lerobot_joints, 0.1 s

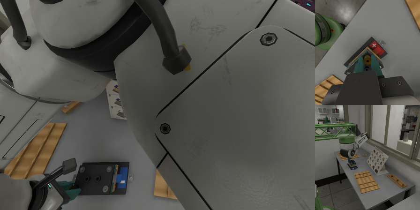R joints -33 103 -120 94 -77 60 152, 450 464 105, 0 0 -100, 53 85 0, 24. Torso joints 473. Base. Camera 511 197 529, 52 2 -85, 3 -100 0
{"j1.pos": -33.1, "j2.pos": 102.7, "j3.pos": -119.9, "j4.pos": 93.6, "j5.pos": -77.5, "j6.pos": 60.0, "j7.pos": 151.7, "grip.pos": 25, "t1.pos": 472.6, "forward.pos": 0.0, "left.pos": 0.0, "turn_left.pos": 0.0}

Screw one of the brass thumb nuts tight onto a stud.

{"j1.pos": -33.1, "j2.pos": 102.6, "j3.pos": -119.9, "j4.pos": 93.5, "j5.pos": -77.5, "j6.pos": 60.0, "j7.pos": 151.6, "grip.pos": 41, "t1.pos": 472.6, "forward.pos": 0.0, "left.pos": 0.0, "turn_left.pos": 0.0}
